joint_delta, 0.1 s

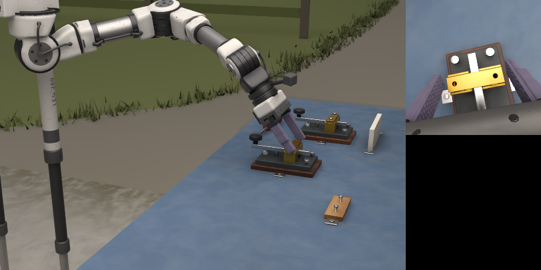R joints -53 103 102 89 106 52 -52, 928 111 916, 59 7 -80, 11 -99 -1, 84. Torso joints 610. Base. Camera 1394 -1186 1375, -46 83 -31, 88 48 0

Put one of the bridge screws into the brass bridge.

R500505500500494500502500
